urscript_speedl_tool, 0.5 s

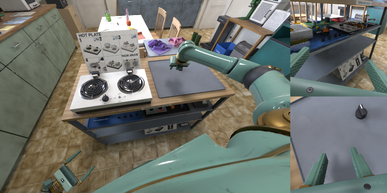R 207 419 568, 3 85 53, 100 0 -5, 45. L -334 649 45, 59 13 79, 78 17 -61, 110. Base. Head -24 53. Camera 1334, 0 80 60, 100 0 0

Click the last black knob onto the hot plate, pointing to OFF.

speedl(in_tool([0.113, 0.142, 0.141, 0.11, 0.33, -0.13]), a=5) # right
rq_move(152) # right
speedl(in_tool([0.000, 0.000, 0.000, 0.00, 0.00, 0.00]), a=5) # left
rq_move(0) # left
set_base([0.000, 0.000, 0.000])
set_head([0.00, 0.00])
